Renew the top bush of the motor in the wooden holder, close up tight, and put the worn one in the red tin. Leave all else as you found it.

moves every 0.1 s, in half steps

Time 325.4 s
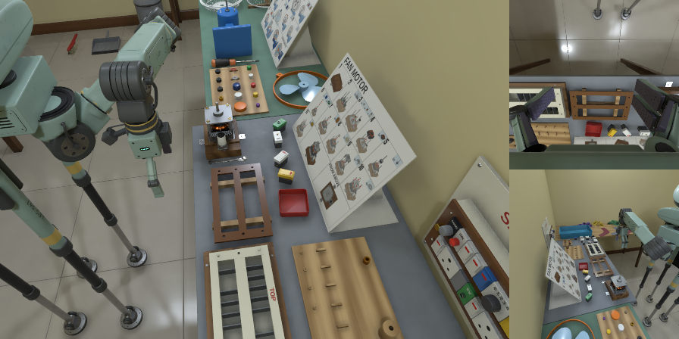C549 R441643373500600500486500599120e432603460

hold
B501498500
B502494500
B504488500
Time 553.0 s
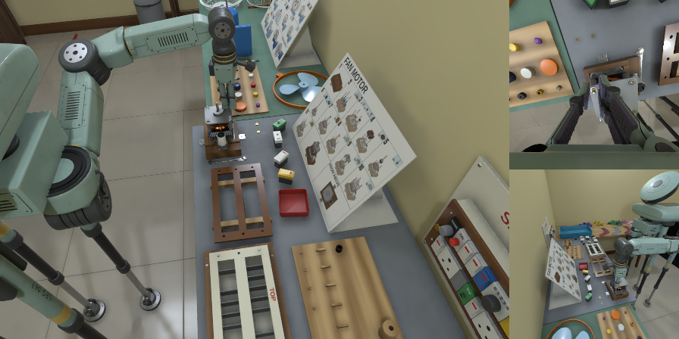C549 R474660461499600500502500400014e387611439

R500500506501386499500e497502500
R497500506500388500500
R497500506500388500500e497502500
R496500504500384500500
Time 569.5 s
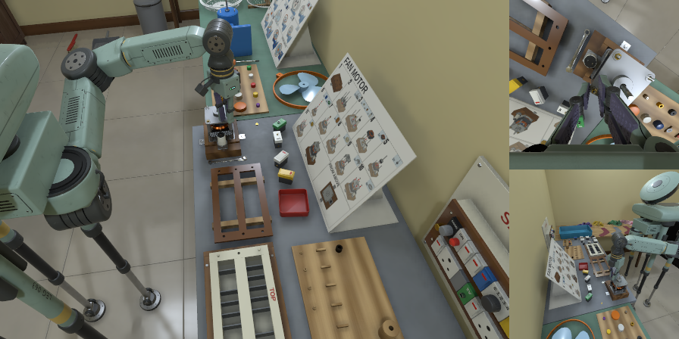C549 R473660443500600500430500571014e385618441

R504500496500386500500
R504498499500386500500
R506498500500384500500e502480493
R506500500500386500500e503492497
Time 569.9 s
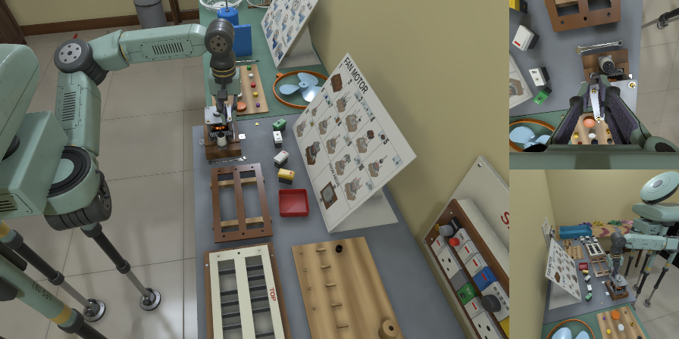C549 R475660443500600500400500492014e385611438

R507502502500386500500e503492497
R506500503500384500500e503500500
R506500503500386500500e503500500
R504500504500384500500e503506503
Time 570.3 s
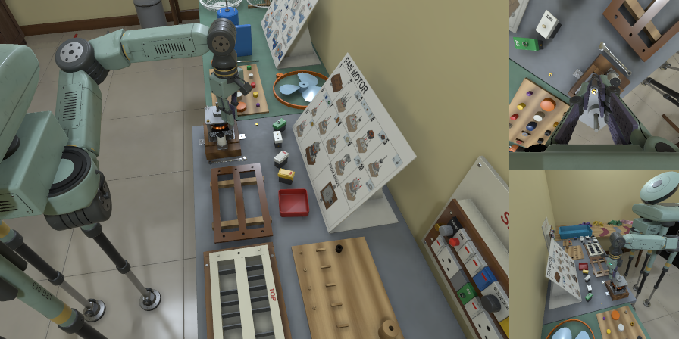C549 R476660444500600500434500425014e386610438

R503500506500386500500e501502501
R503500506501386499500e501504501
R500500506500384500500
R498500504500386500500e500500500
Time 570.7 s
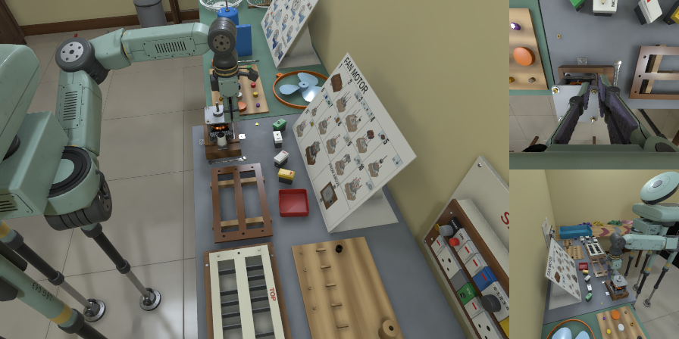C549 R476660445500600500525500403014e386610438

R497500506500384500500e497500500
R497500506500384500500e497508503
R494500505500384500500
R494500503500384500500e497500500
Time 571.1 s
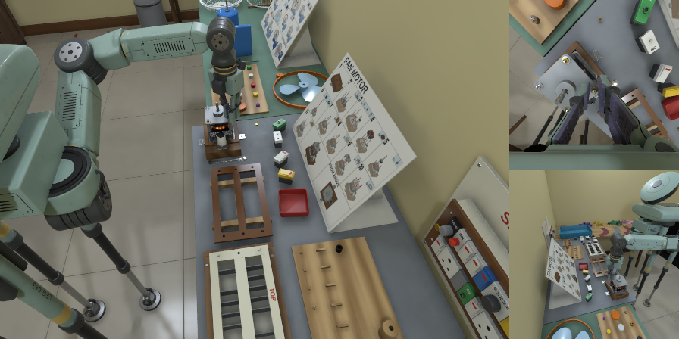C549 R475660446500600500591500458014e386610438

R494500503500382500500e494500500
R496500501500386500500e496506501
R493500498500386500500e494500500
R494500497500384500500e496504501
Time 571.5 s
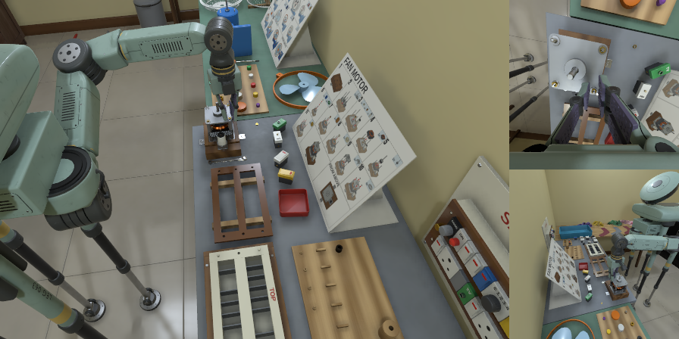C549 R474660446500600500595500531014e384610438

R494500497500390500492e497502500
R497502497499434501500
R499500499500478500500
R500500500500496500500
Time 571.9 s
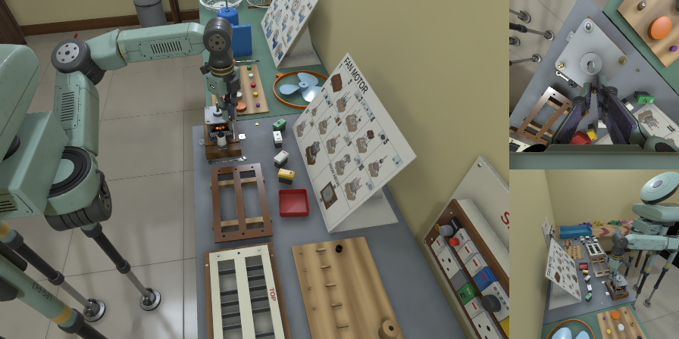C549 R473660446500600500567500574008e384610438

hold
R500500500500500500497
hold
hold
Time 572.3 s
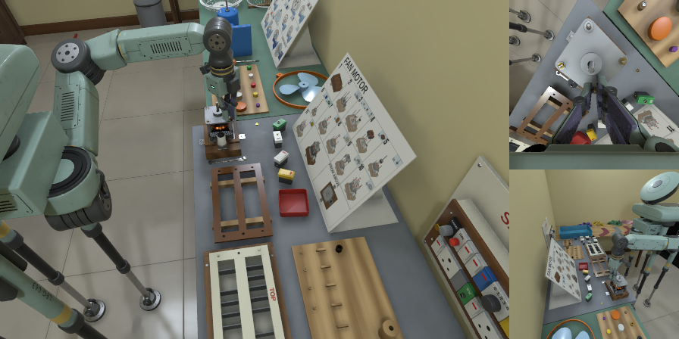C549 R473660446500600500567500575007e384610438

R503500503500550500500
R506500503500598500500
R506500503500616500500
R507500502500614500500
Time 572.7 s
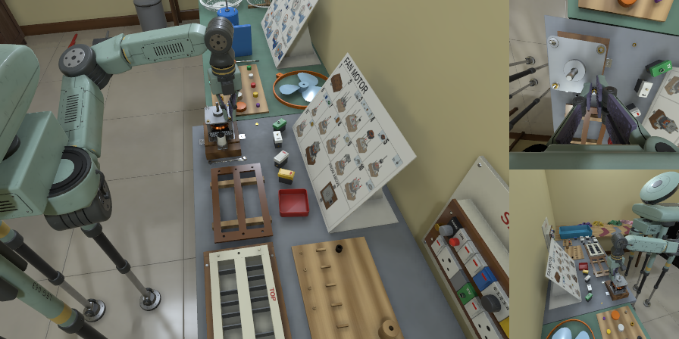C549 R474660446500600500599500516007e385615440

R506500500500616500500
R507500499500616500500e507510505
R506500497500616500500
R506500497499614499500e503508503
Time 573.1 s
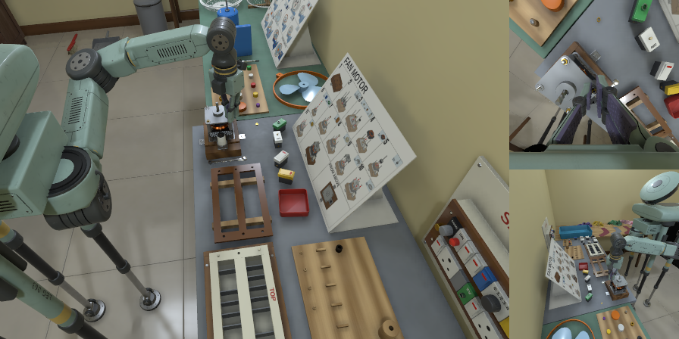C549 R475660446500600500576500434007e387619441

R504500496499618499500e501494499
R503500494500616500500
R502500493500616500500e501496499
R500500494500616500500e499496499
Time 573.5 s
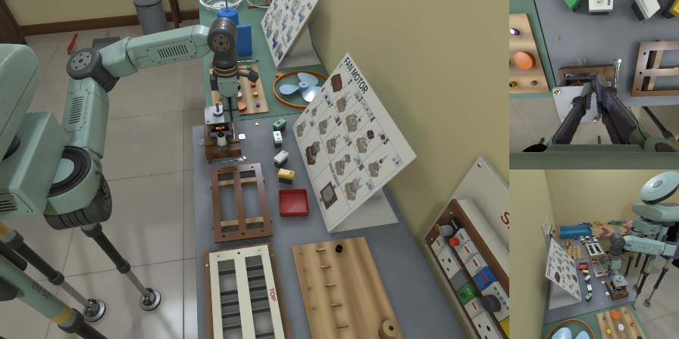C549 R476660445500600500498500400007e388619441

R500500494500614500500
R497500494500616500500e496498498
R496500496499616499500
R496500496500616500500e494492497
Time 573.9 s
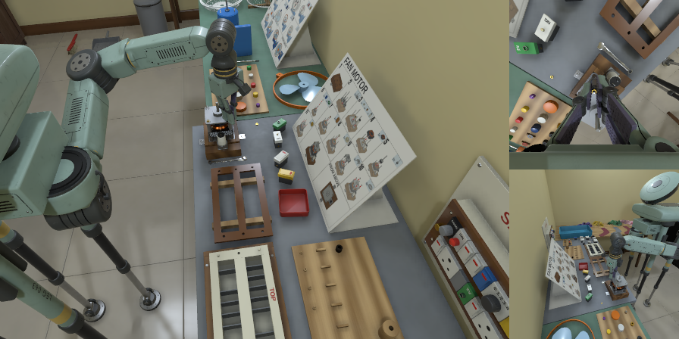C549 R475660443500600500422500437007e387620442

R494500497500616500500e493496498
R494500497500614500500e496504501
R494500500500616500500e496498498
R494500500500616500500
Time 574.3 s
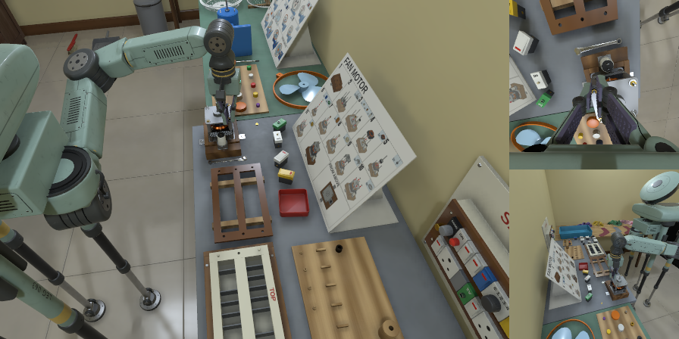C549 R474660443501600500402501519007e386619441

R494500503500616500500e494494497
R496500504500614500500
R496500504500614500500e500518506
R497500506500608500507
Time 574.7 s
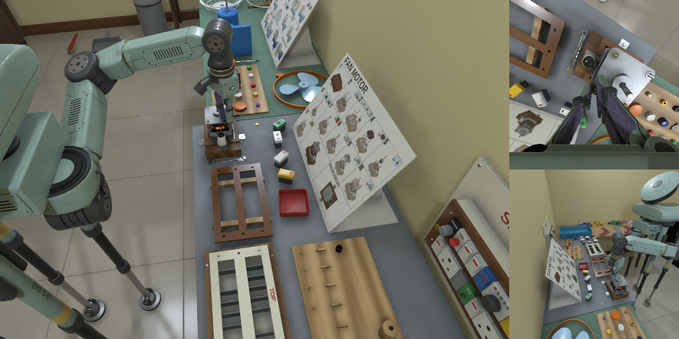C549 R473660444500600499451501587007e385621442

R498500504500566500500
R499502501500526500500
hold
R500500500500492500500
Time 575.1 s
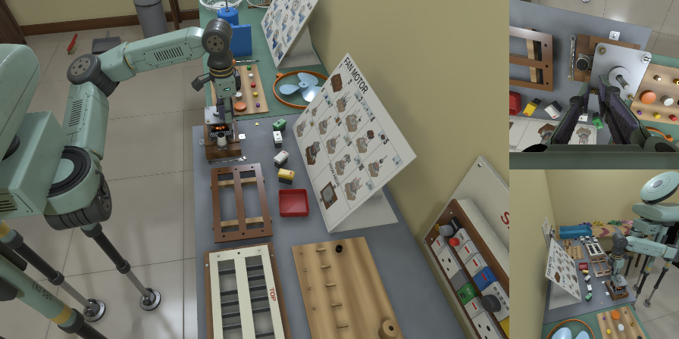C549 R473660444500600500470500595014e386623442

R503498497500450500500
R503498494500406500500
R503500494500388500500
R504500496500386500500e496460487
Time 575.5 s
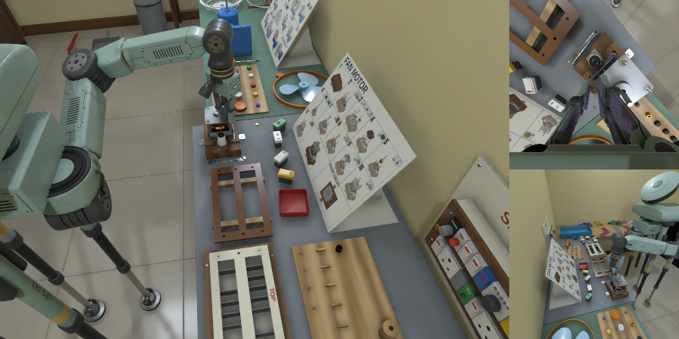C549 R473660443500600500423500563014e385619441

R506500497500384500500
R506498500500384500500
R506500500500382500500
R507500502500384500500e504490496
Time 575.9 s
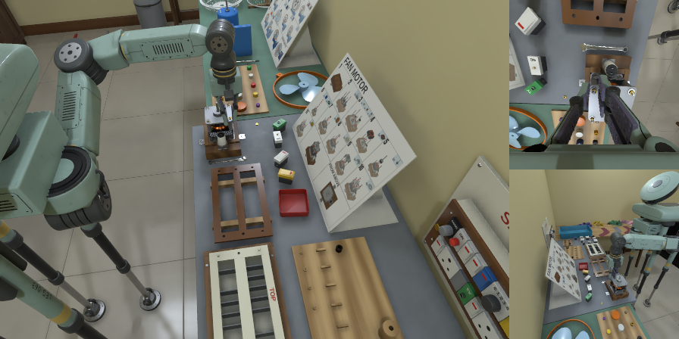C549 R475660443500600500405500470014e385610438

R506500503500384500500
R504500504499386499500e504502502
R504498504500386500500e501500501
R504500504500384500500e503506503
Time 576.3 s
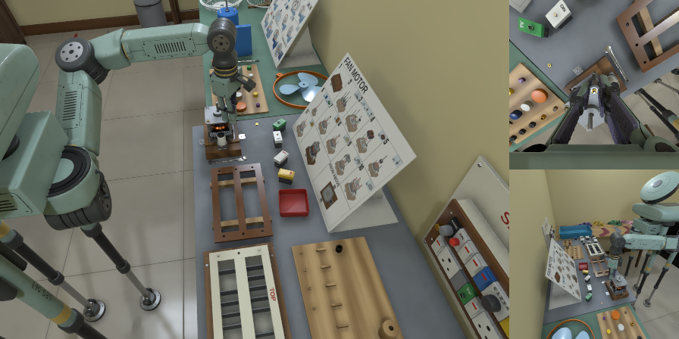C549 R476660444500600500460500408014e386610438

R503500506500386500500e500500500
R500500506500384500500e500508503
R497500506500382500500e497500500
R497502506500384500500e497500500
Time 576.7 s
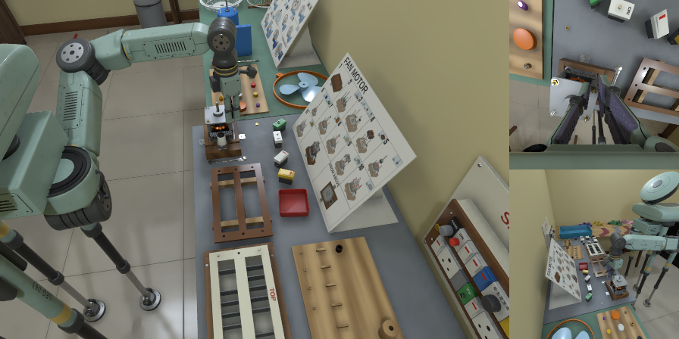C549 R476660445500600500536499407014e386611438

R497500506500386500500e496498498
R496500504500386500500e497502500
R494500503500386500500e497502500
R494500503500384500500e494496497
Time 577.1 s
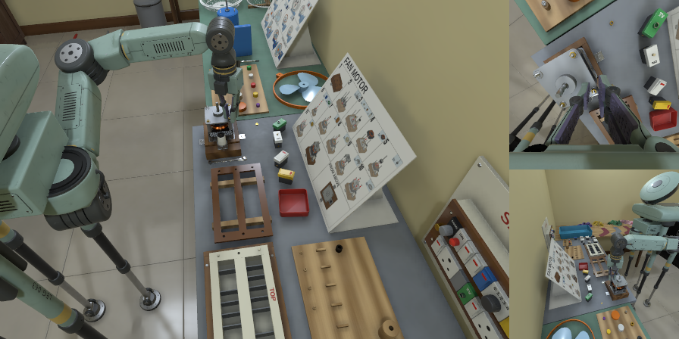C549 R475660446501600500597499477014e385611438

R493500501500382500500e497500500
R493500498500382500500e494500500
R494500497500386500500e496504501
R494500497499394501492
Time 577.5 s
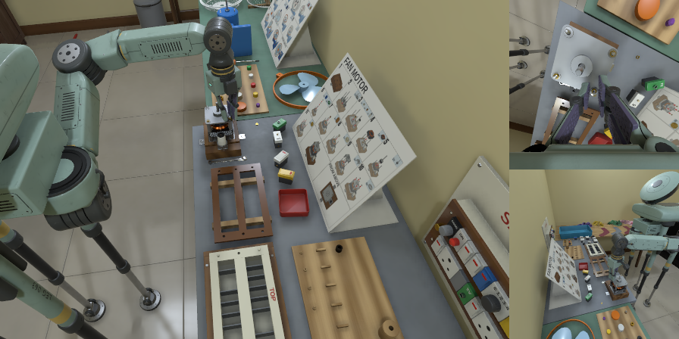C549 R474660446500600500580500559014e384611438

R497500500499434501500
R500500500500474500500
hold
hold
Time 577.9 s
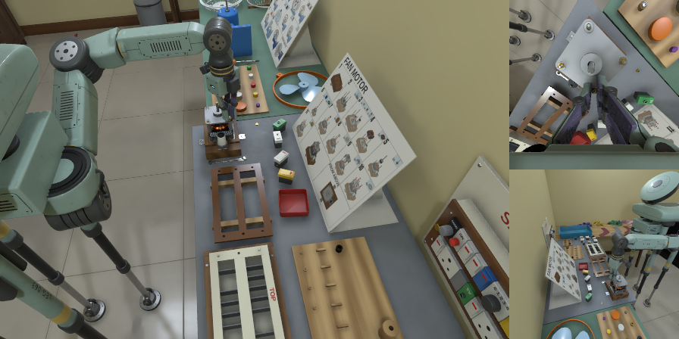C549 R473660446500600500566500575008e384609437

R500500500500502500497
hold
hold
R503500500500548500500
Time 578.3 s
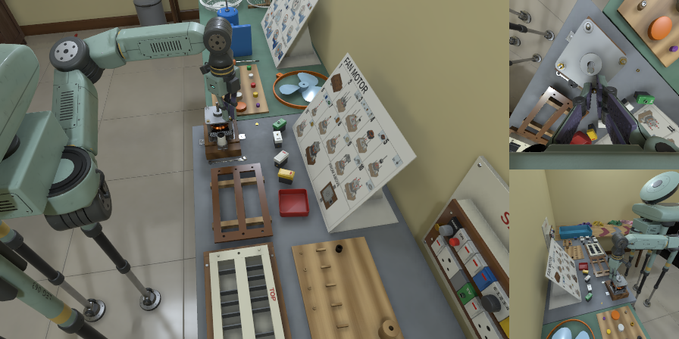C549 R473660446500600500571500571007e384609437

R506500503500596500500
R507500502500612500500
R507500502500616500500
R506500500500616500500
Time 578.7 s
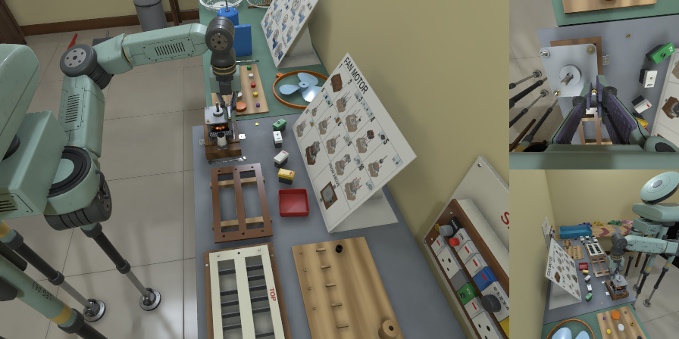C549 R475660446500600500600500494007e386615440

R507500499500616500500
R506500497499614499500e506508503
R504500496499616499500
R503500494500614500500e500500500
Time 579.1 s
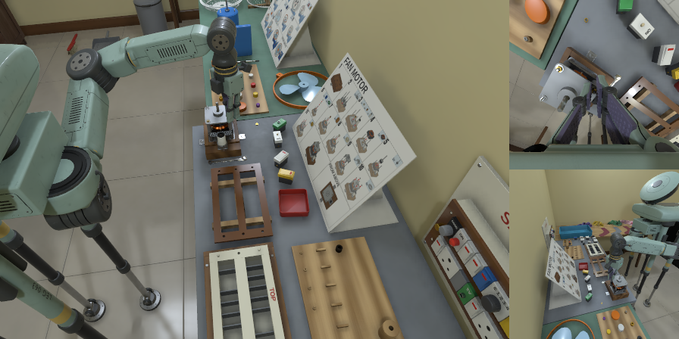C549 R476660446500600500560500420007e388619441

R503500494500616500500e501496499
R502500493500616500500
R500500494500618500500e497500500
R497500494500616500500
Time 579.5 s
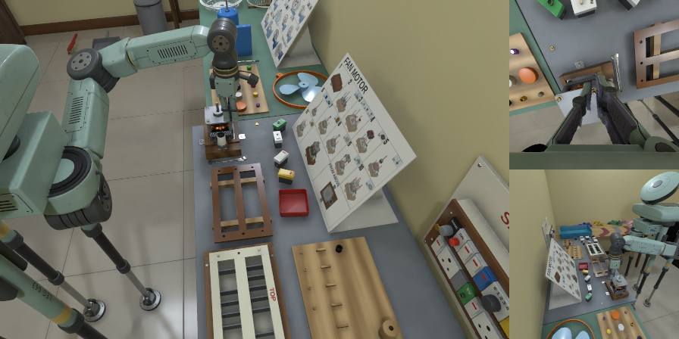C549 R476660444500600500476500403007e388619441

R497500494500614500500e496496498
R496500496500614500500e494494497
R494500497500618500500e496498498
R496500498500616500500e496496498
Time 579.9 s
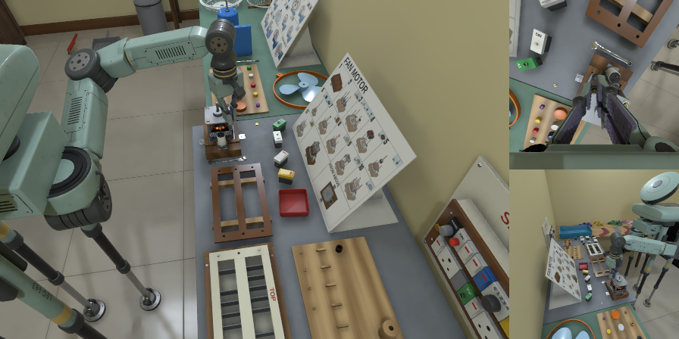C549 R475660443500600500410500456007e387619441

R494500500500616500500
R494500500500614500500e494500500
R494500503500616500500e496496498
R494500503500618500500e496496498
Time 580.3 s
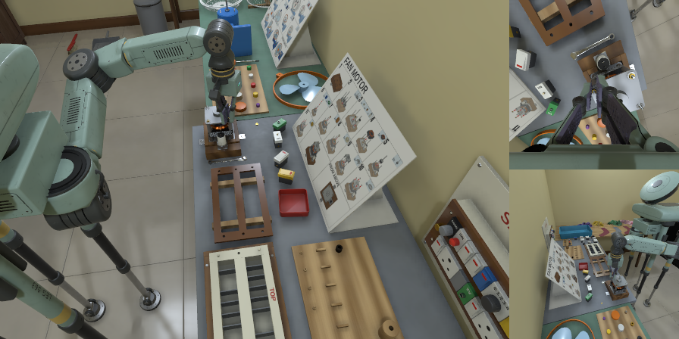C549 R474660443500600500404500529007e386619441

R496500504500616500500e496496498
R497500506500614500500
R497500506501610499507
R498500504501566499500
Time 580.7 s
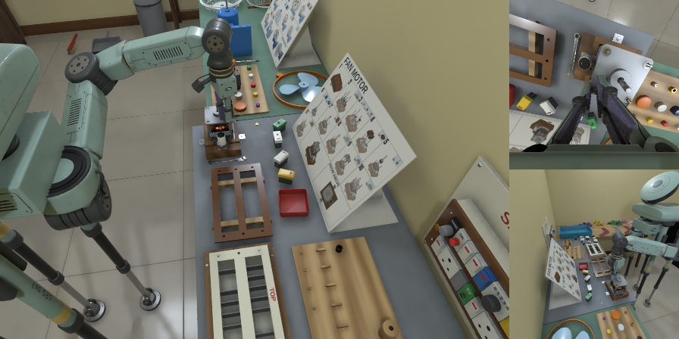C549 R473660444501600500465500594011e385622442

R500502503500524500500
R501502499
R501500499500492500500
R500500497500450500500
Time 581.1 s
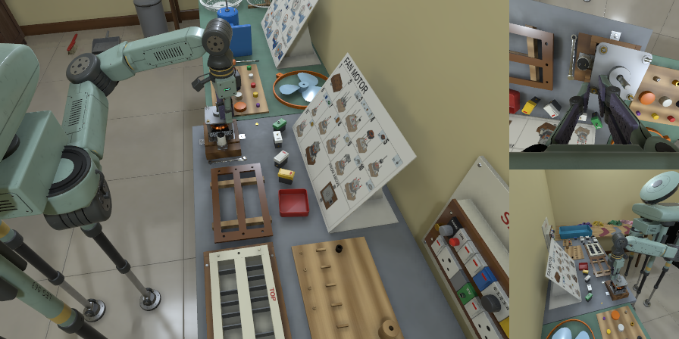C549 R473660444500600500462500593014e386623442

R502500496500406500500e495464488
R504498496500386500500
R506498497500382500500
R506500497500380500500
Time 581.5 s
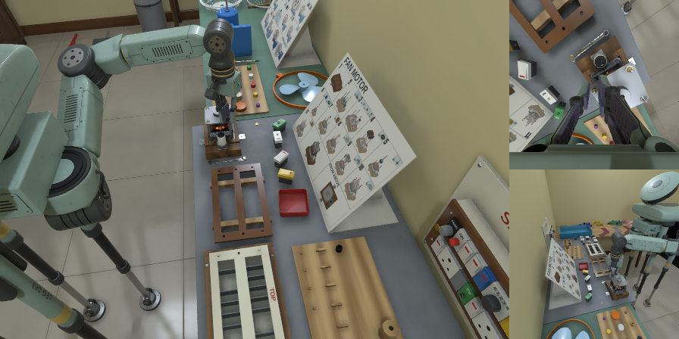C549 R474660443500600500406500533014e385615440

R506500497500382500500
R506498500500384500500e503484494
R506500503499380499500
R506502503499384499500e504502502
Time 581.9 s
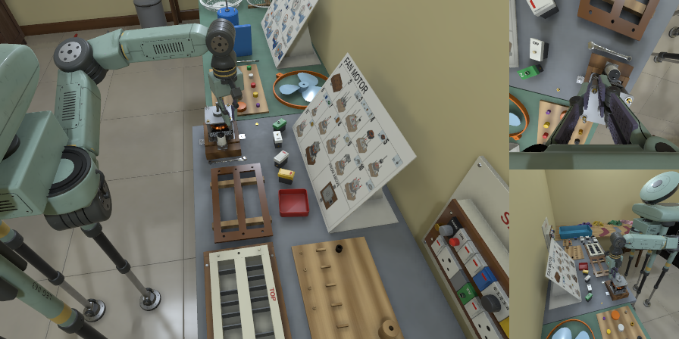C549 R475660443500600500415500447014e385610438

R504500504500382500500e504502502
R504500504500384500500e506506503
R503498506500382500500e503500500
R503500506500380500500e503506503
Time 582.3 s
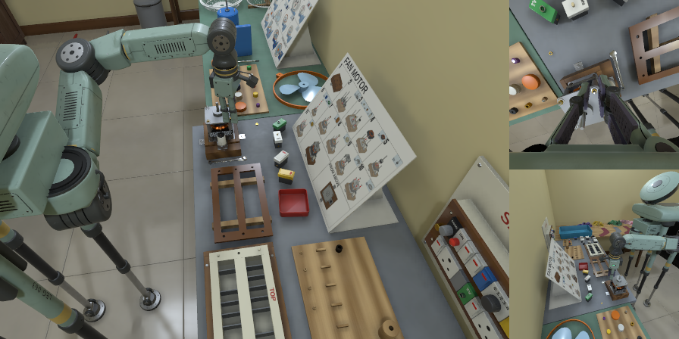C549 R476660445500600500488500401014e386610438

R500500506500382500500e500500500
R497500506500384500500e499496499
R497500506500382500500e499498499
R497500506500384500500e497502500
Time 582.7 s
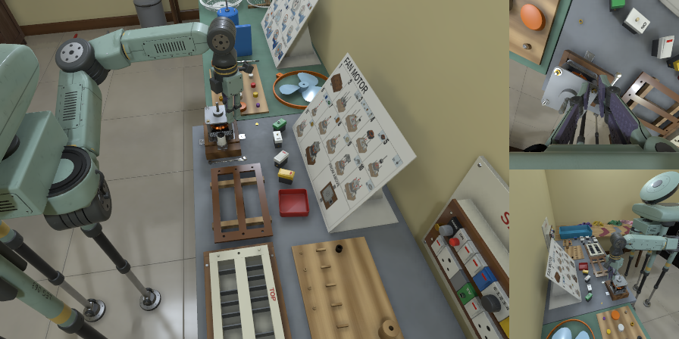C549 R476660446500600500569500427014e386610438

R496500504500382500500e497502500
R494500503500382500500e494500500
R493500501500384500500e494502500
R493500501500382500500e494502500
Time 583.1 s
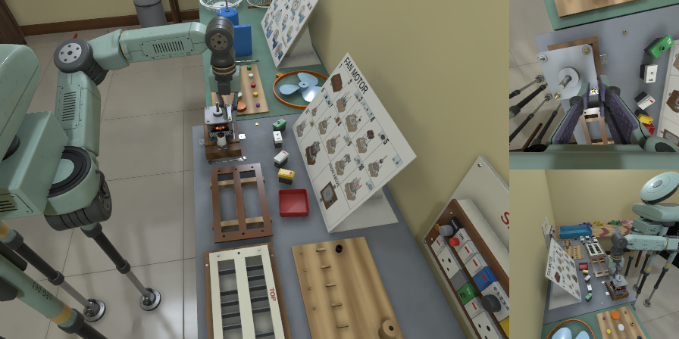C549 R474660446500600500600500508014e385611438

R493500498500380500500e494502500
R494502497500382500500e494492497
R496504496500392500486e496502501
R497502497499432501500
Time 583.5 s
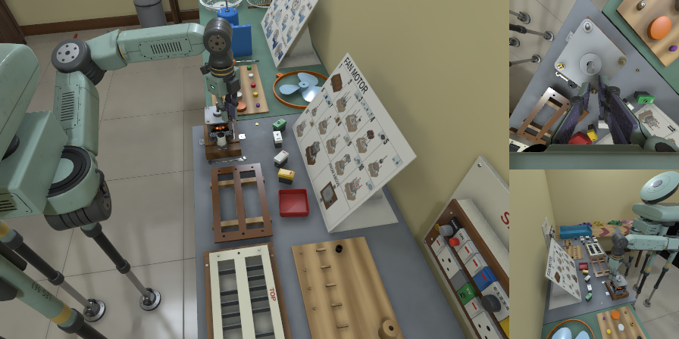C549 R473660446500600500562500578012e384610438

R499502499497474500500
R500502500500496500500
hold
hold
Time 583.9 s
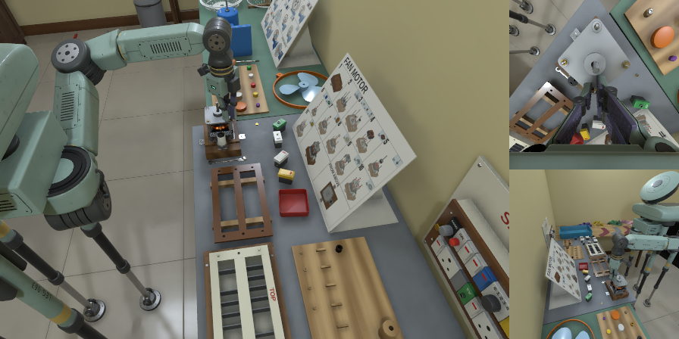C549 R473660445500600500558500581007e384610438

hold
hold
hold
hold
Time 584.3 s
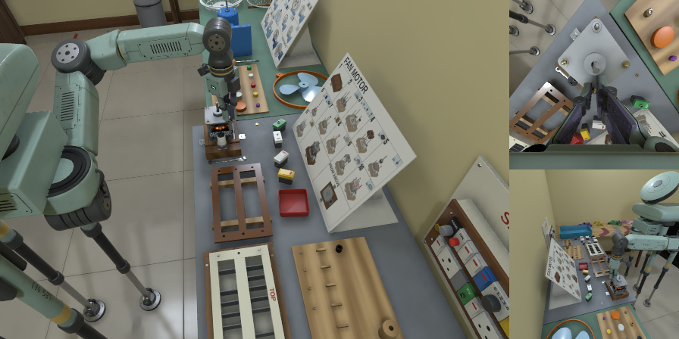C549 R473660445500600500558500581007e384610438

R503502503500550500500
R506502503500598500500
R506502503500616500500e512542516
R507502502500618500500
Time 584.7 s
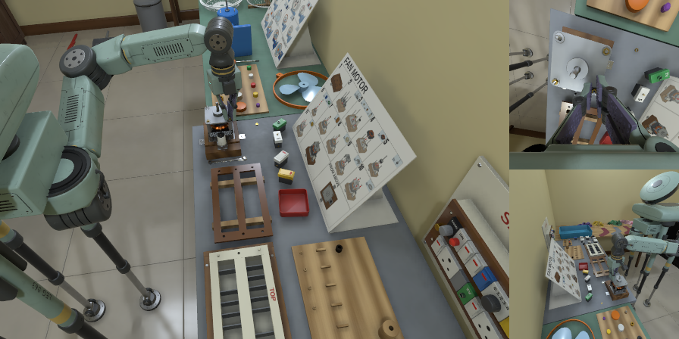C549 R474660446500600500596500527007e385616440

R507502502500618500500e510520508
R506502500500612500500e504502502
R504502499500586500500
R503502500500554500500
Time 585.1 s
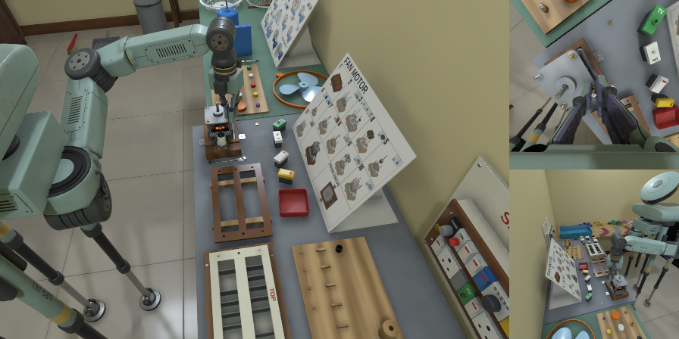C549 R475660446500600500591500458007e387618441

R501502499500542500500
R501502499500538500500
R501502499500538500500
R501502499500544500500e499486496
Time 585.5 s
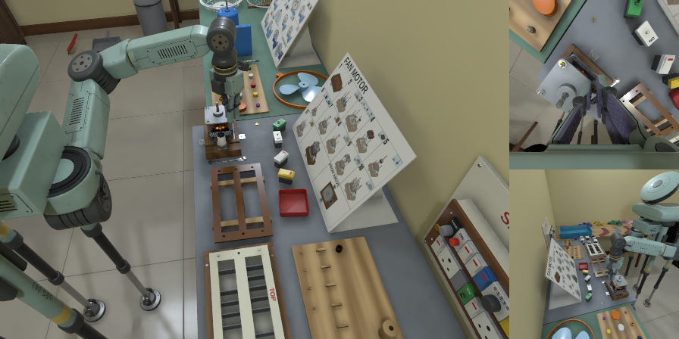C549 R475660446500600500577500436007e388621442

R503502497500570500500e499486496
R502502496500600500500
R503502494500614500500e500500500
R500502494500608500500e499494499
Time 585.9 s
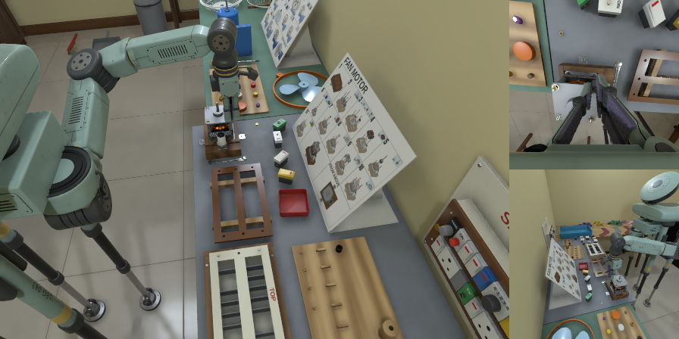C549 R476660445500600500511500401007e388619441

R500502497500584500500
R500502497500556500500
R499502499500542500500e500502500
R499502499500540500500e495484494
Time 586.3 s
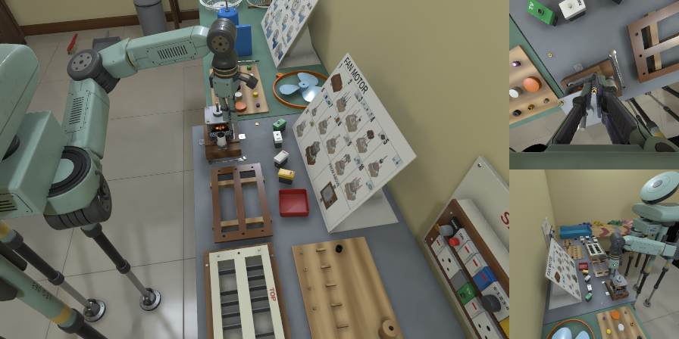C549 R476660444500600500468500405007e388620442

R499502499500538500500
R499502499500542500500
R499502499500570500500e500510503
R497502497500598500500e494492497
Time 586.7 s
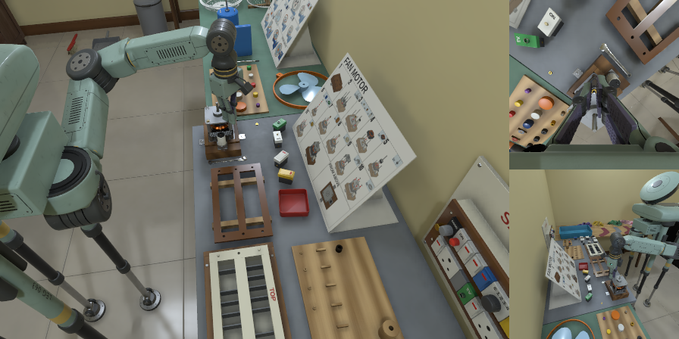C549 R476660443500600500430500428007e387619441

R496502498500612500500
R496502498500608500500e496506501
R497502500500574500500e494492497
R499502501500538500500
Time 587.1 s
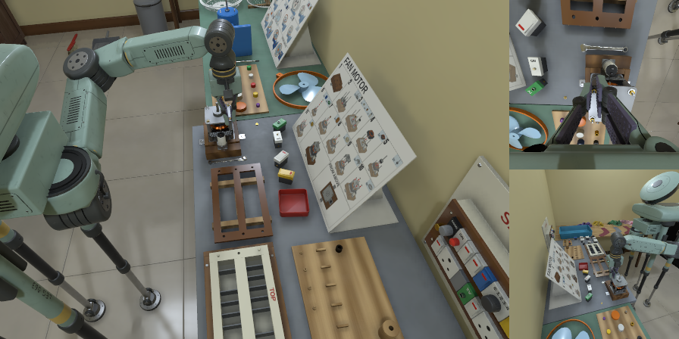C549 R475660443500600500401500485007e386618441

R499502501500518500500e497494497
R499502501500516500500
R499502501500514500500
R500502500500516500500
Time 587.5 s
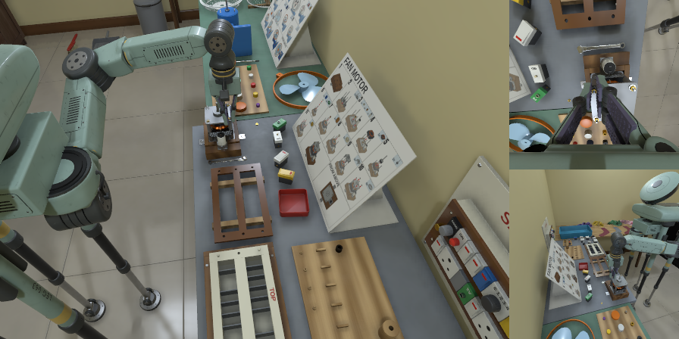C549 R474660443500600500400500497007e386618441

R499502501500528500500
R499502501500536500500
R499502501500530500500
R500500500500492500500
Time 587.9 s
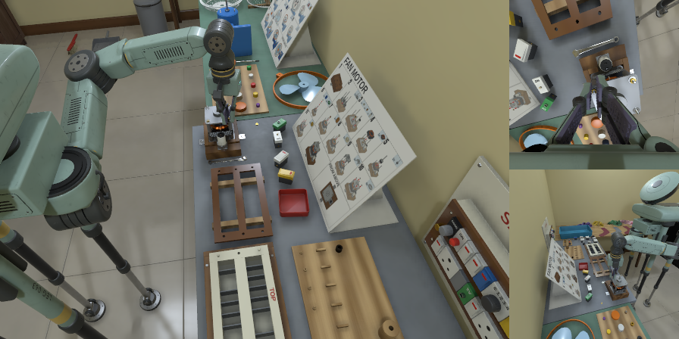C549 R474660443500600500401500516007e386620441

hold
hold
hold
hold
R500502500500516500500
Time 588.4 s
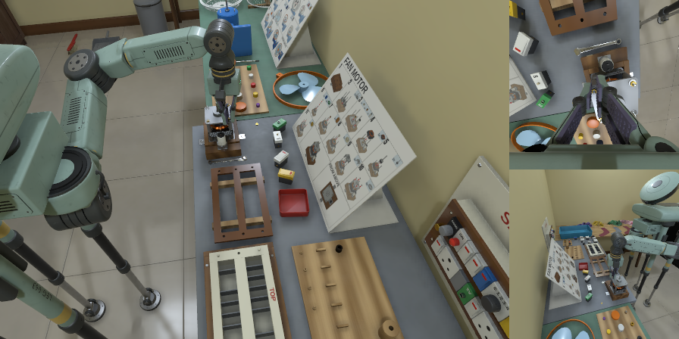C549 R474660443500600500400500509007e386619441

R499502501500530500500
R499502501501536501500
R499502501501538501500e497492497
R499502501500538500500e493480493
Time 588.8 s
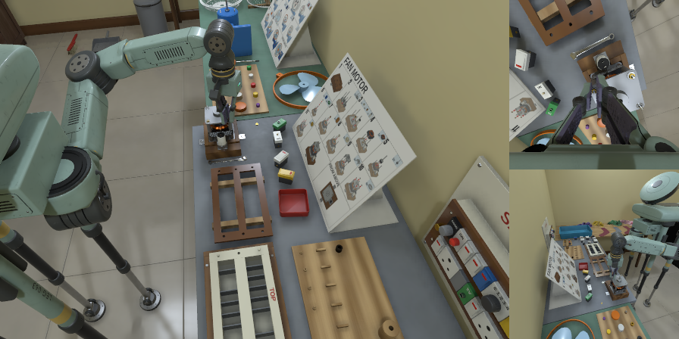C549 R474660443500600500405500533007e386620441

R499502501500536500510
R500502503500524500507
hold
hold
